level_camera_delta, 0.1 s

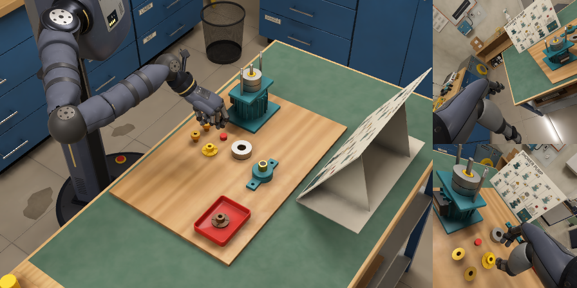R -51 1139 1252, 0 100 0, 98 0 -20, 32, tips 15 23 124, 24 70 125, 7 70 125, -10 40 66, -22 39 60. L 12 930 1802, 0 100 0, -89 0 45, 96, tips 15 12 123, 21 -106 124, 4 -106 125, -13 -107 122, -28 -104 102. Base. Camera 1261, -2 70 71, 100 3 0

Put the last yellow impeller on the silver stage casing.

R494533492500500500501t500500500i500500500m500500500r500500500l500500500 L500500500 B500500500
